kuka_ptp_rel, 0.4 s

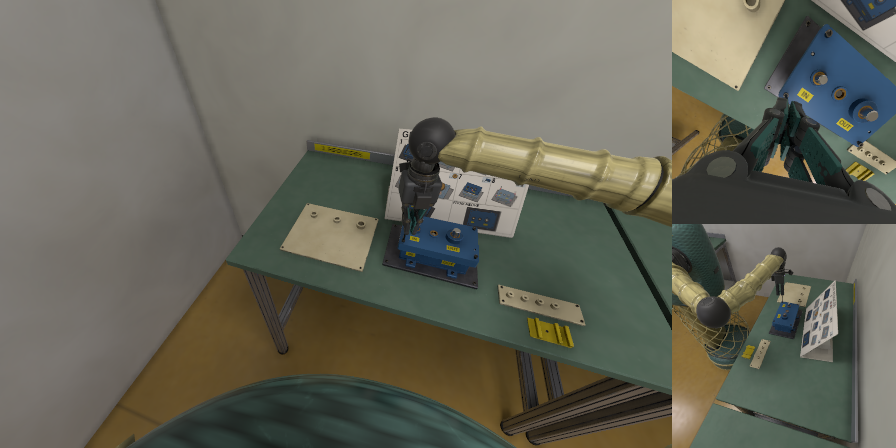R joints 95 37 88 115 93 90 65, 647 -50 170, 1 -1 -100, 22 -98 1, 4. Torso joints 677. Base. Camera 129 19 669, 68 16 -72, 24 -97 0

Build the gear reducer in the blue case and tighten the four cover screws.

PTP_REL {A1 0.74, A2 -1.19, A3 -0.93, A4 -0.60, A5 0.29, A6 -0.77, A7 44.08}
GRIP(0.0)
